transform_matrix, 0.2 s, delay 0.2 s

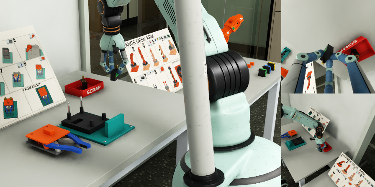R 511 -275 942, 4 -11 -99, 96 27 1, 15, tips 0 -20 147, 7 10 143, -9 10 143. Base. Camera -450 970 1443, 52 -78 -35, -83 -56 1
matrix: -0.269 0.962 0.040 0.511 0.956 0.272 -0.109 -0.275 -0.116 0.009 -0.993 0.942; gripper: 0.015; thumb: 0.000 -0.020 0.147; index: 0.007 0.010 0.143; middle: -0.009 0.010 0.143
base: 0.000 0.000 0.000

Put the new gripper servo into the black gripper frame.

matrix: -0.197 0.979 0.046 0.482 0.971 0.201 -0.130 -0.182 -0.136 0.019 -0.991 0.960; gripper: 0.000; thumb: 0.000 -0.002 0.139; index: 0.001 -0.005 0.136; middle: -0.004 -0.002 0.138
